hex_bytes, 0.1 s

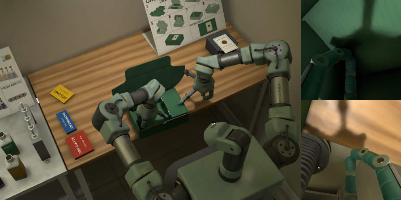R 180 1390 1057, 4 99 12, 92 -9 37, 74, tips 0 -118 121, 8 4 147, -7 4 147. L -92 1445 949, -23 97 -3, 92 23 31, 72, tips 0 117 123, 8 -3 146, -6 -4 146. Base. Camera 2262, -3 80 60, 100 4 0

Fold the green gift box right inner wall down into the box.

81F7BB80B8297FC7BE7C680080080080080080080080080080080080080080080082B800800800800800800800800800800800800
